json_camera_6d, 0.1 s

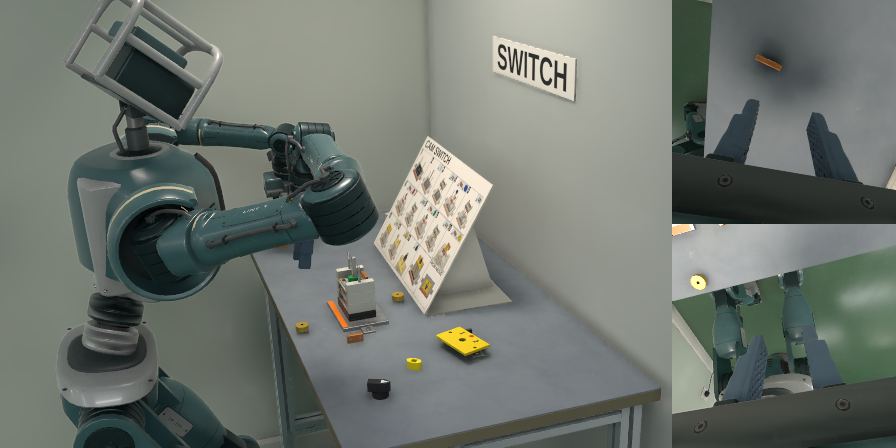R -59 58 1468, -10 95 30, 25 32 -91, 33. L -113 -17 2052, 3 86 52, 97 -14 18, 45. Base. Camera 1586, -7 -93 -35
{"right": {"position": [-0.059, 0.058, 1.468], "rotation": [0.963, 0.012, 0.269, 0.252, 0.318, -0.914], "gripper": 0.033}, "left": {"position": [-0.113, -0.017, 2.052], "rotation": [-0.223, -0.498, 0.838, 0.974, -0.139, 0.177], "gripper": 0.045}, "base": [0.000, 0.000, 0.000]}

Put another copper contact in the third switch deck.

{"right": {"position": [-0.059, 0.059, 1.469], "rotation": [0.963, 0.011, 0.269, 0.252, 0.317, -0.914], "gripper": 0.033}, "left": {"position": [-0.137, -0.003, 2.088], "rotation": [-0.062, -0.506, 0.861, 0.996, -0.087, 0.021], "gripper": 0.045}, "base": [0.000, 0.000, 0.000]}
